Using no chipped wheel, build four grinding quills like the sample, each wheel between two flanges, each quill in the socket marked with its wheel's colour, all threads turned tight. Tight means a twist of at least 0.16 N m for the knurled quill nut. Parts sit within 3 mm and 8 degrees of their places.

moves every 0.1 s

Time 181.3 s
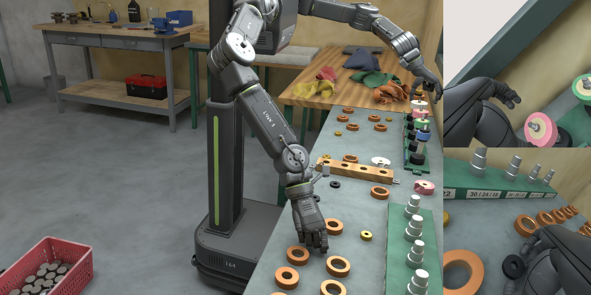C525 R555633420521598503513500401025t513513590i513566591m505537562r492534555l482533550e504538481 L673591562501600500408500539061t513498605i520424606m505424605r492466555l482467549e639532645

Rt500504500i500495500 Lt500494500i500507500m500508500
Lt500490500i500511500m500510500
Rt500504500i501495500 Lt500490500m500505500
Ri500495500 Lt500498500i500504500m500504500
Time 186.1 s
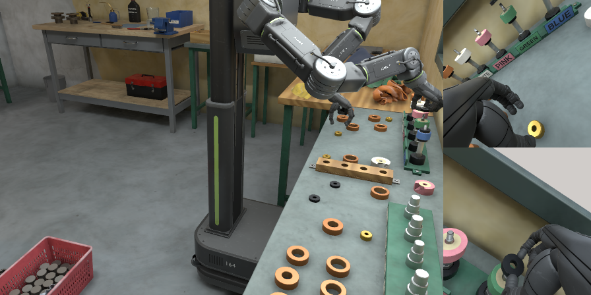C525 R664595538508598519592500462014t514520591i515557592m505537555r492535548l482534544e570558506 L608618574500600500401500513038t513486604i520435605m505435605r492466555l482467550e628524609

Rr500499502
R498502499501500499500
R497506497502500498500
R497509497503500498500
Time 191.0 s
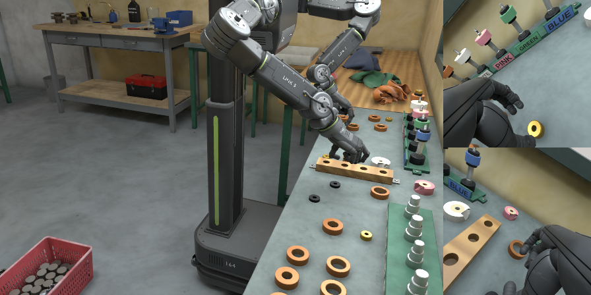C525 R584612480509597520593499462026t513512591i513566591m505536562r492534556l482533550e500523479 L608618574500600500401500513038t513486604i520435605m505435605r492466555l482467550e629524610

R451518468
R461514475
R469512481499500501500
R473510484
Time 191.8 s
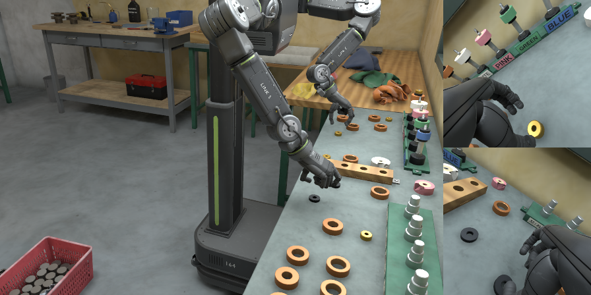C525 R564621464508598520593500462026t513512591i513566591m505536562r492534556l482533550e500517479 L608618574500600500401500513038t513486604i520435605m505435605r492466555l482467550e629524610

hold
hold
hold
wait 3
R499499503
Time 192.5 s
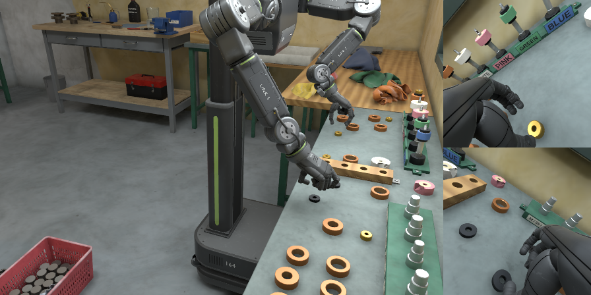C525 R563621464508598520593500462026t513512591i513566591m505536562r492534556l482533550e501517479 L608618574500600500401500513038t513486604i520435605m505435605r492466555l482467550e629524610

hold
hold
hold
R498507502
R497516502
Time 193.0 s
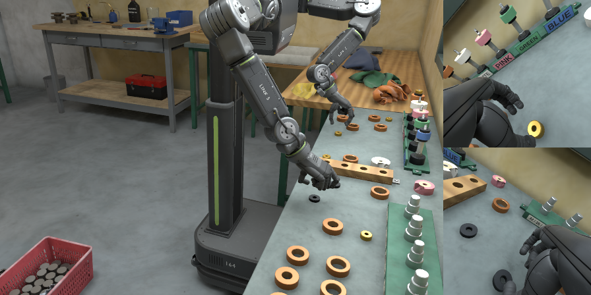C525 R563622464508598520593500462026t513512591i513566591m505536562r492534556l482533550e500517479 L608618574500600500401500513038t513486604i520435605m505435605r492466555l482467550e629524610

R496523502
R497525501499501500500
R498522500
R499518501
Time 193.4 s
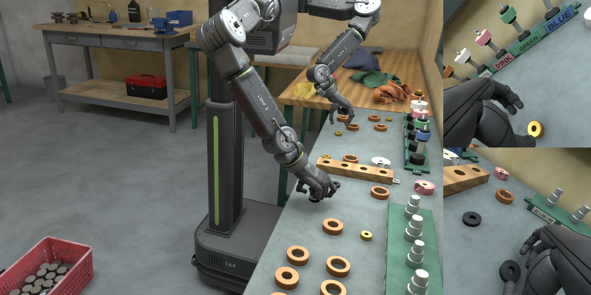C525 R562629464508598519592500462026t513512591i513566591m505536562r492534556l482533550e498526480 L608618574500600500401500513038t513486604i520435605m505435605r492466555l482467550e629524610

R500512502
hold
hold
hold
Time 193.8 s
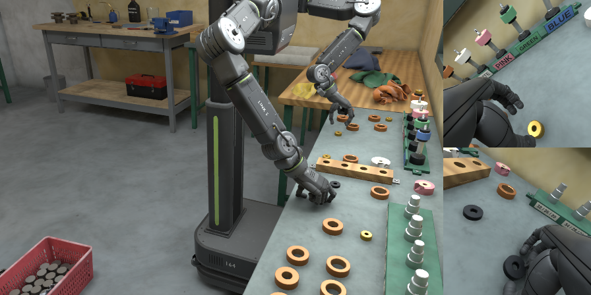C525 R562632464508598519592500462026t513513590i513566591m505536562r492534556l482533550e498530481 L608618574500600500401500513038t513486604i520435605m505435605r492466555l482467550e629524610

hold
Rt500502500i500497500
Rt500505500i500495500
Rt501505500
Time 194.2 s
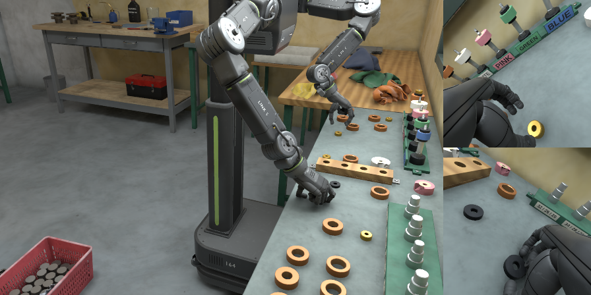C525 R562633464508598519592500462022t513515590i513563591m505536562r492534556l482533550e498530481 L608618574500600500401500513038t513486604i520435605m505435605r492466555l482467550e629524610

Ri501495500
R499499501i500495500
hold
Rt500502500i501495500
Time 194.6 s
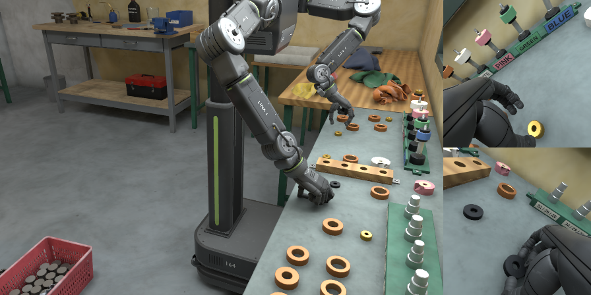C525 R562633464508598519592500462017t514518590i514558591m505536562r492534556l482533550e498530481 L608618574500600500401500513038t513486604i520435605m505435605r492466555l482467550e629524610

Rt500503500i501495500
Rt499499500i500499500
Rt500502500i500498499m500500499r500500499l500500499
R499498502t500504499i500496498m500500497r500500497l501500498
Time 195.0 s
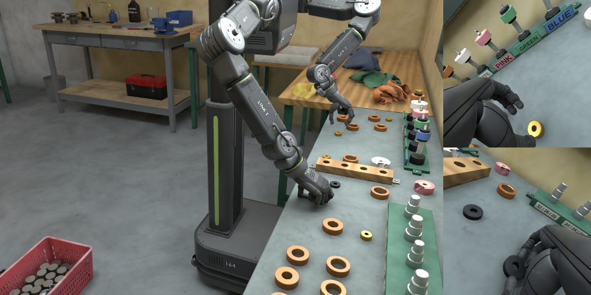C525 R562633464508598519592500462016t514518590i514557591m505536562r492534555l482533550e498530481 L608618574500600500401500513038t513486604i520435605m505435605r492466555l482467550e629524610

R499492502
R501485503t500505499i501494498m500500497l501500498
R510479511m500500497r500500498l501500498
R522477521r500500498
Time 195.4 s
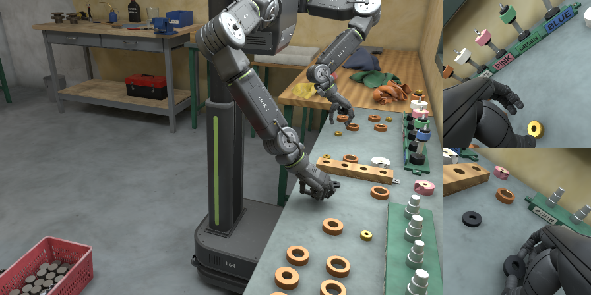C525 R564629465508598519592500462014t514520591i514557592m505537558r492534552l483533547e498527480 L608618574500600500401500513038t513486604i520435605m505435605r492466555l482467550e629524610

R535475533m500500497r500500498l500500498e496498500
R544474541
R547473546m500500498r500500498l500500498
R550472547
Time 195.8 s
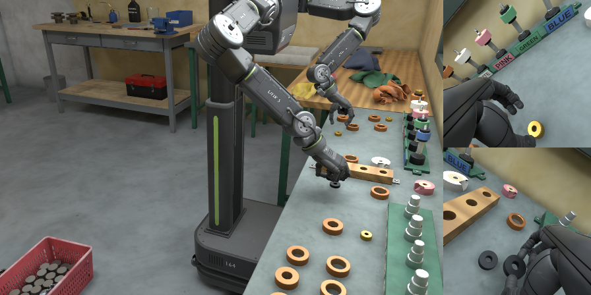C525 R577621477507598519592500461014t514520591i514557592m505537555r492533550l482533545e497528481 L608618574500600500401500513038t513486604i520435605m505435605r492466555l482467550e629524610

R552473547m500501498r500500498l500501498
R554474547
R554475547
R555476547r500501499l500501499
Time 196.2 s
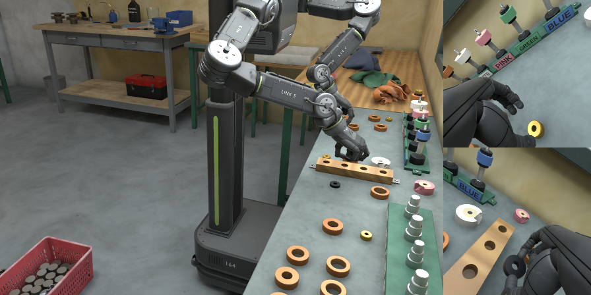C525 R594614492508598519592500461015t514520591i514557592m505537553r492533549l482534544e497543485 L608618574500600500401500513038t513486604i520435605m505435605r492466555l482467550e629524609

R555477548
R555478548
R554478548
R554478548r499501499l500501500
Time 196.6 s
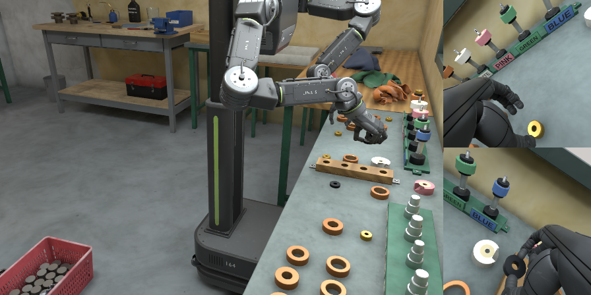C525 R611607506508598519592500462015t514520591i514557592m505537553r492534548l482535543e510561491 L608618574500600500401500513038t513486604i520435605m505435605r492466555l482467550e629524609

R555479548
R555481548
R555481548
R555482548
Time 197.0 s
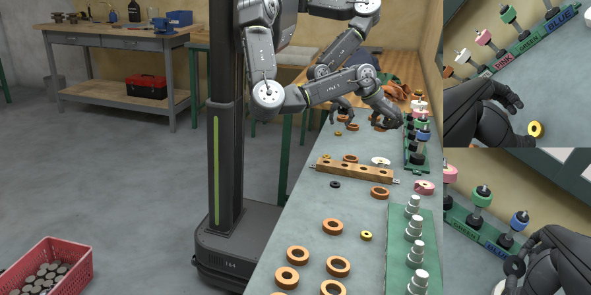C525 R628602521507598519592500462015t514520591i514557592m505537553r491535547l482535543e529572499 L608618574500600500401500513038t513486604i520435605m505435605r492466555l482467550e629524609

R555482549e567507523
R555483549e567496520
R555484549e567486516
R555486548500500499500e564485522
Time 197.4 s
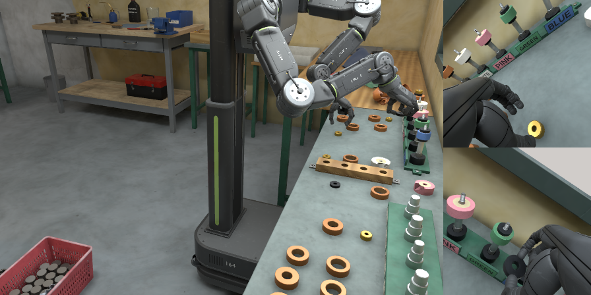C525 R645597537507598519592500462015t514520591i514557592m505537553r491535547l482535543e550573506 L608618574500600500401500513038t513486604i520435605m505435605r492466555l482467550e628524609

R555489548e561486530
R555492548
R554494547e555483538
R550496545e552475532
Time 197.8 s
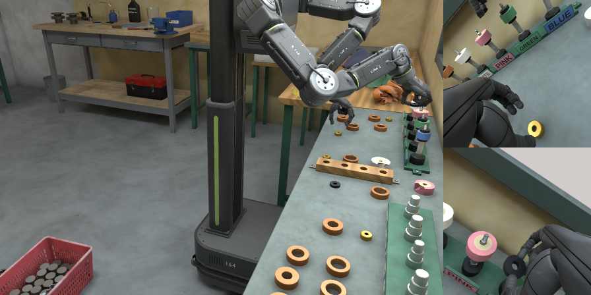C525 R663595552507598519592500462015t514520591i514557592m505537553r491535547l482535543e569568517 L608618574500600500401500513038t513486604i520435605m505435605r492466555l482467550e628524609

R542498537e543471523
R531499528e533473516
R519499516e520482510
Re510490505
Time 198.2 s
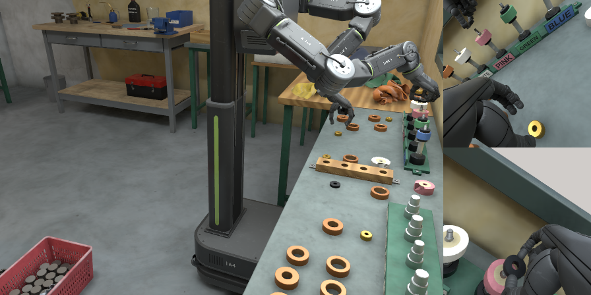C525 R673594561508598519592500462015t514520591i514557592m505537553r491535547l482535543e581560524 L608618574500600500401500513038t513486604i520435605m505435605r492466555l482467550e628524609

hold
hold
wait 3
R499500500
R499500499
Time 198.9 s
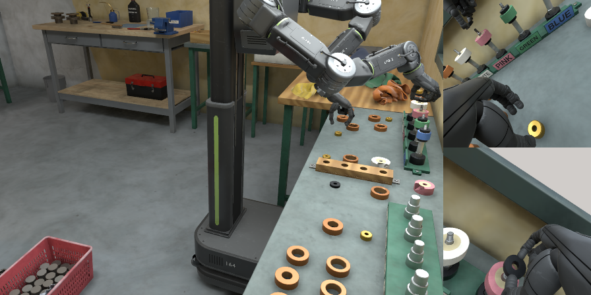C525 R673594561508598519592500462015t514520591i514557592m505537553r491535547l482535543e582559524 L608618574500600500401500513038t513486604i520435605m505435605r492466555l482467550e628524609

hold
hold
hold
Rt501505498r500501499
hold
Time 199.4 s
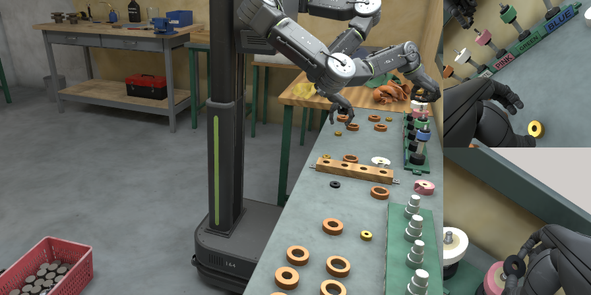C525 R673595561508598519592500462015t514520591i514557592m505537553r491535547l482535543e582559524 L608618574500600500401500513038t513486604i520435605m505435605r492466555l482467550e628524609

hold
R499504501
R499508501501500500500
R499511501
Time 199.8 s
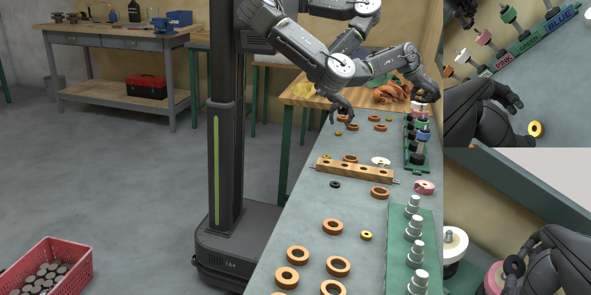C525 R673596561508598519592500462015t515520591i514557592m505537553r491536547l482535543e581560524 L608618574500600500401500513038t513486604i520435605m505435605r492466555l482467550e628524609

R499512501
R499512500
R498512500
R498513500500500499500
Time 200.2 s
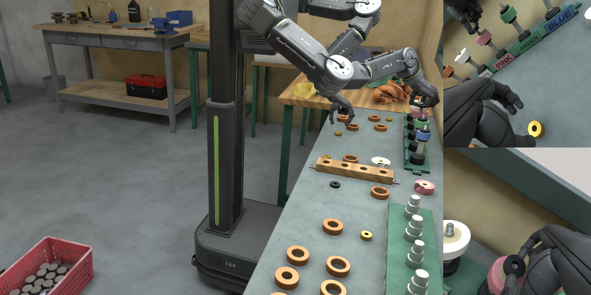C525 R673600561508598520592500462015t515520591i514557592m505537553r491536547l482535543e581561525 L608618574500600500401500513038t513486604i520435605m505435605r492466555l482467550e628524609

R498512500
R499509500
hold
hold
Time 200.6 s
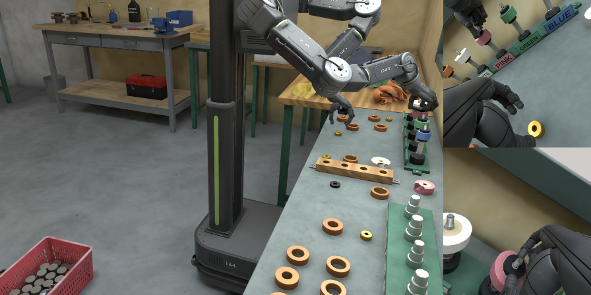C525 R673603561509598520592500462015t515520591i514557592m505537553r491536547l482535543e580563525 L608618574500600500401500513038t513486604i520435605m505435605r492466555l482467550e628524609

hold
Rt500503499i501495499
Rt500501500i500498500
Rt500499500i500501500
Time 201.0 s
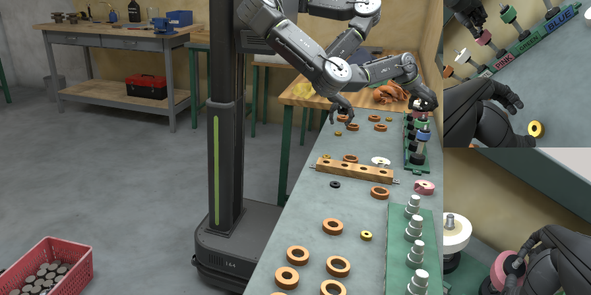C525 R673603561509598520592499462015t515520591i514557592m505537553r491536547l482535543e580563525 L608618574500600500401500513038t513486604i520435605m505435605r492466555l482467550e628524609

R499498501t500498500
R499491501t500497500i500502500
R497482500t500497500i500502500
R489474492t499495500i499506500m500500501r500499501l500499501e497491482
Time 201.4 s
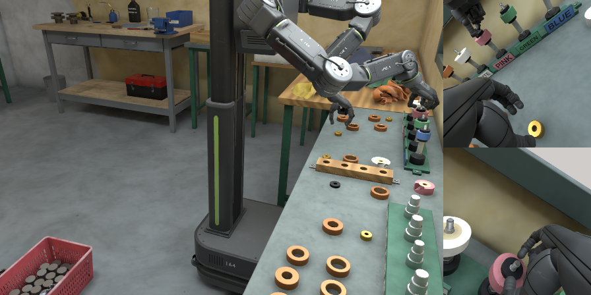C525 R673600560509598520592499462019t515517591i514560592m505537553r491536547l482535543e580562525 L608618574500600500401500513038t513486604i520435605m505435605r492466555l482467550e628524609

R478472483t499495500i499507500m500499505l500500502e490487467
R464478472t498497500m500499506r500500504l500499503e477491455
R453487463i500502499m500499506r500499503l501498505e464497450
R446497457m500500505r500499506e454502451
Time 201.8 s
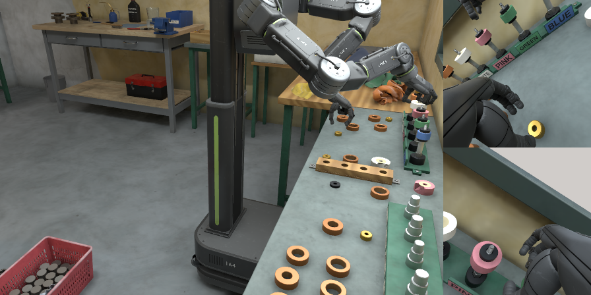C525 R663594551510598520592499462025t513513591i513566592m505536560r491535550l482534547e574560513 L608618574500600500401500513038t513486604i520435605m505435605r492466555l482467550e628524609

R443502455l500500502e448502453
R442507455r500499504l500500501
R442509455r500500502l500500501
R443512455l501499502
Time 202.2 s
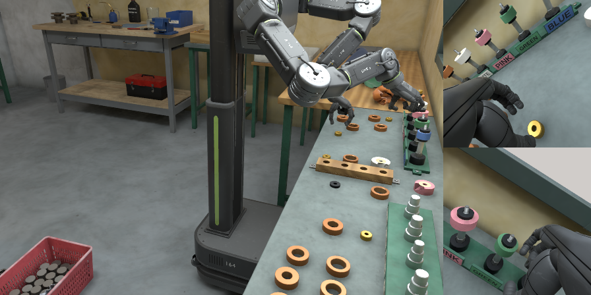C525 R645596537510597520592499462025t513513591i513566591m505536562r492534555l482533549e557560498 L608618574500600500401500513038t513486604i520435605m505435605r492466555l482467550e629524609

R443514455
R444515456
R444516456
R444517457
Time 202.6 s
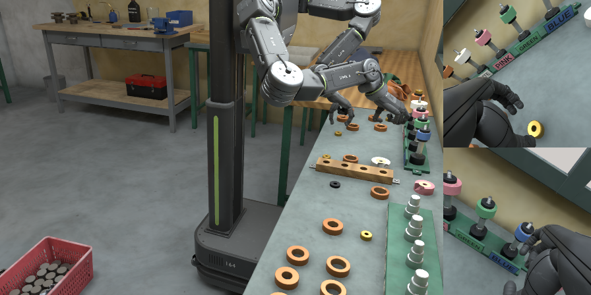C525 R628601522509597520592499462025t513513591i513566591m505536562r492534555l482533550e537557488 L608618574500600500401500513038t513486604i520435605m505435605r492466555l482467550e629524609

R445519457499500501500
R445520457
R446520457
R446521457
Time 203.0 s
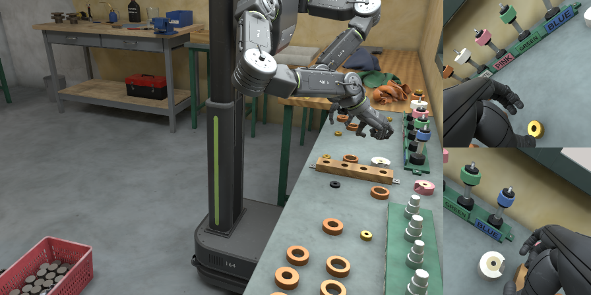C525 R611607507509598519592499462025t513513591i513566591m505536562r492534555l482533550e519548482 L608618574500600500401500513038t513486604i520435605m505435605r492466555l482467550e629524609

R446522457
R446523458
R446523458
R448523460500499501500
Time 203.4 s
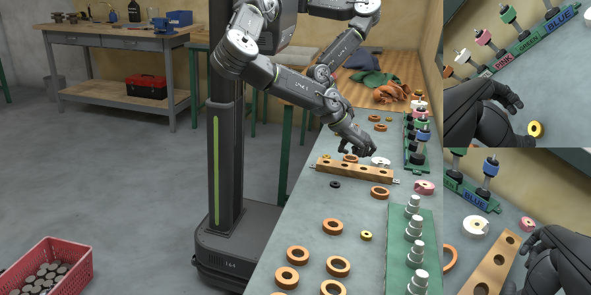C525 R595615493509598519592499462025t513513591i513566591m505536562r492534555l482533550e506536480 L608618574500600500401500513038t513486604i520435605m505435605r492466555l482467550e629524610

R451523462
R460519469
R469514476
R481509486
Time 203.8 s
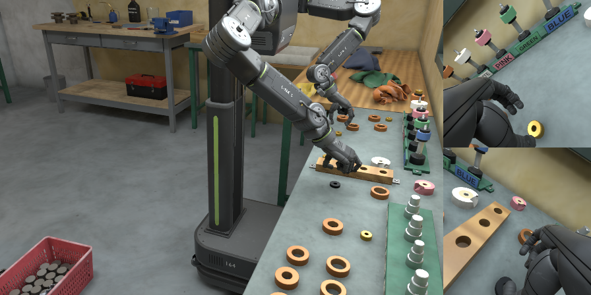C525 R583621483508598520593500462025t513513591i513566591m505536562r492534555l482533550e502529480 L608618574500600500401500513038t513486604i520435605m505435605r492466555l482467550e629524610

R490504494
hold
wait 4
R499499502
R499499503
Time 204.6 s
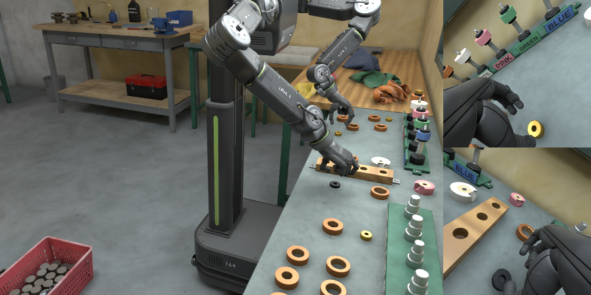C525 R581622482508598520593500462025t513513591i513566591m505536562r492534555l482533550e501528480 L608618574500600500401500513038t513486604i520435605m505435605r492466555l482467550e629524610

hold
hold
hold
R499508501
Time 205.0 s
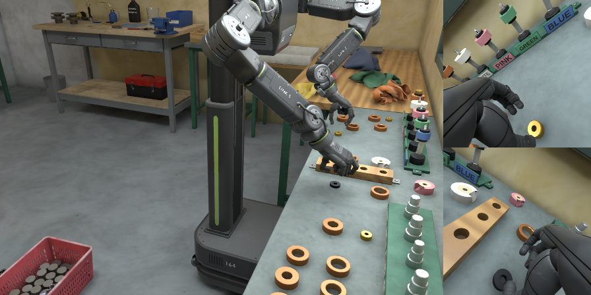C525 R581622482508598520593500462025t513513591i513566591m505536562r492534555l482533550e501528480 L608618574500600500401500513038t513486604i520435605m505435605r492466555l482467550e629524610

R498516501499501500500
R498523501
R498525501
R499523501
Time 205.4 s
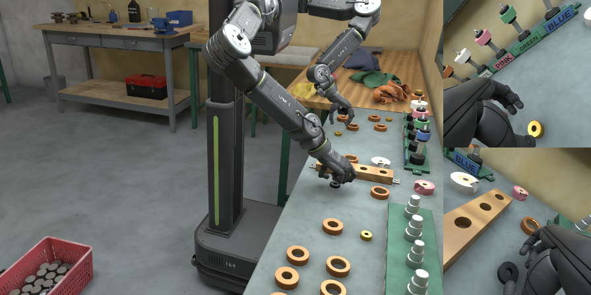C525 R581629482508598519592500462025t513513591i513566591m505536562r492534555l482533550e502533480 L608618574500600500401500513038t513486604i520435605m505435605r492466555l482467550e629524610

R499519502
R499512502
hold
hold
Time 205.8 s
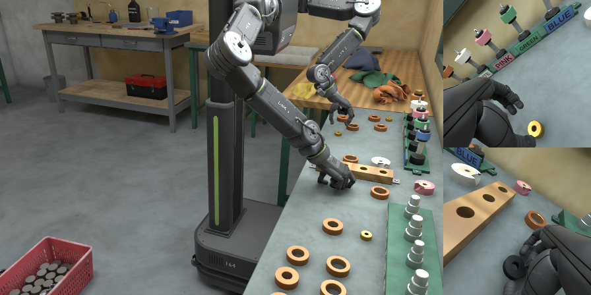C525 R581633482508598519592500462025t513513590i513566591m505536562r492534555l482533550e502538481 L608618574500600500401500513038t513486604i520435605m505435605r492466555l482467550e629524610

hold
Rt500502500i500497500
Rt501504500i501495500
hold
R500500501i501495500
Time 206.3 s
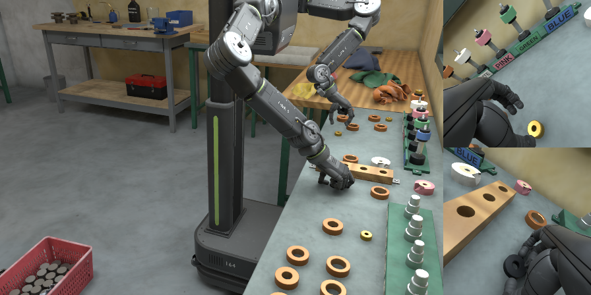C525 R581633482508598519592500461020t514516590i514561591m505536562r492534555l482533550e502538481 L608618574500600500401500513038t513486604i520435605m505435605r492466555l482467550e629524610

Ri500495500
Rt500502500
Rt500502500i500495500
Rt500503500i500500501
Rt500502500i500498499
Rt500504499i501496498m500500498r500500498l500500498
